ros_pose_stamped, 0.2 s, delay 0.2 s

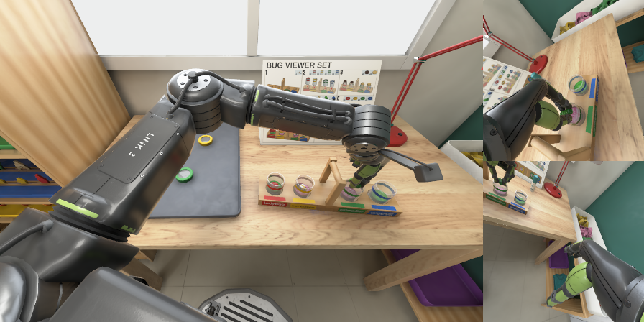R 195 -467 919, 0 0 -100, 99 -14 0, 96, tips 15 -12 123, 21 106 124, 4 106 125, -13 107 122, -28 104 102. L 477 -167 823, 1 -1 -100, -78 63 -1, 8, tips 14 -29 125, 25 -50 126, 6 -54 125, -10 -42 56, -22 -42 51. Base. Head 20 45. Camera 97 25 1191, 67 24 -71, 34 -94 0
right_pose: {position: {x: 0.1947, y: -0.4671, z: 0.9186}, orientation: {x: -0.756, y: -0.655, z: -0.002, w: 0.000}}
right_gripper: {position: 0.0960}
right_thumb: {thumb_x: 0.0150, thumb_y: -0.0121, thumb_z: 0.1230}
right_index: {index_x: 0.0211, index_y: 0.1057, index_z: 0.1242}
right_middle: {middle_x: 0.0040, middle_y: 0.1064, middle_z: 0.1253}
right_ring: {ring_x: -0.0125, ring_y: 0.1067, ring_z: 0.1216}
right_little: {little_x: -0.0281, little_y: 0.1044, little_z: 0.1022}
left_pose: {position: {x: 0.4769, y: -0.1665, z: 0.8234}, orientation: {x: -0.432, y: 0.902, z: -0.004, w: 0.001}}
left_gripper: {position: 0.0077}
left_thumb: {thumb_x: 0.0140, thumb_y: -0.0293, thumb_z: 0.1254}
left_index: {index_x: 0.0248, index_y: -0.0500, index_z: 0.1257}
left_middle: {middle_x: 0.0060, middle_y: -0.0539, middle_z: 0.1251}
left_ring: {ring_x: -0.0100, ring_y: -0.0424, ring_z: 0.0561}
left_little: {little_x: -0.0219, little_y: -0.0422, little_z: 0.0509}
base: {forward: 0.0000, left: 0.0000, turn_left: 0.000}
head: {pan: 0.348, tilt: 0.783}

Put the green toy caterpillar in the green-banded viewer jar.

right_pose: {position: {x: 0.1949, y: -0.4671, z: 0.9186}, orientation: {x: -0.756, y: -0.655, z: -0.002, w: 0.000}}
right_thumb: {thumb_x: 0.0149, thumb_y: -0.0120, thumb_z: 0.1231}
right_index: {index_x: 0.0211, index_y: 0.1056, index_z: 0.1243}
right_ring: {ring_x: -0.0126, ring_y: 0.1067, ring_z: 0.1216}
left_pose: {position: {x: 0.4782, y: -0.1668, z: 0.8288}, orientation: {x: -0.431, y: 0.903, z: -0.004, w: 0.001}}
left_gripper: {position: 0.0201}
left_thumb: {thumb_x: 0.0143, thumb_y: -0.0220, thumb_z: 0.1251}
left_index: {index_x: 0.0254, index_y: -0.0597, index_z: 0.1262}
left_middle: {middle_x: 0.0061, middle_y: -0.0624, middle_z: 0.1255}
left_ring: {ring_x: -0.0104, ring_y: -0.0419, ring_z: 0.0567}
left_little: {little_x: -0.0215, little_y: -0.0422, little_z: 0.0508}
